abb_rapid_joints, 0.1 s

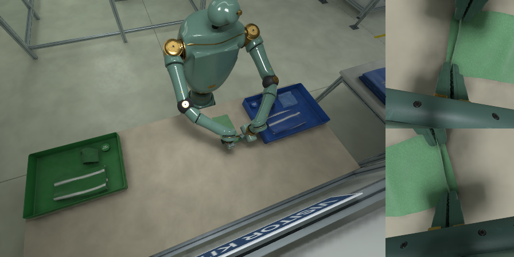R joints 71 9 -81 54 105 -87 -23, 548 -30 27, -7 24 -97, 100 1 -7, 2. L joints 72 13 -80 58 105 -90 -21, 552 61 38, -7 -21 -98, -100 1 7, 2. Torso joints 342. Base. Camera 870 -439 1094, -42 19 -89, 34 94 4
T_ROB_R: MoveAbsJ [71.3,8.8,-80.7,54.2,104.9,-86.6,-22.5], vmax, fine, tool0;
T_ROB_R: g_MoveTo 1.7;
T_ROB_L: MoveAbsJ [72.0,13.2,-79.7,58.4,105.5,-89.9,-21.1], vmax, fine, tool0;
T_ROB_L: g_MoveTo 2.1;
Set_torso [342.5];
Set_base [0.0,0.0,0.0];

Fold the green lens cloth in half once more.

T_ROB_R: MoveAbsJ [71.4,8.7,-80.6,53.9,105.0,-86.7,-22.6], vmax, fine, tool0;
T_ROB_R: g_MoveTo 16.7;
T_ROB_L: MoveAbsJ [71.9,13.2,-79.7,58.4,105.4,-89.8,-21.1], vmax, fine, tool0;
T_ROB_L: g_MoveTo 4.8;
Set_base [0.0,-0.2,0.0];
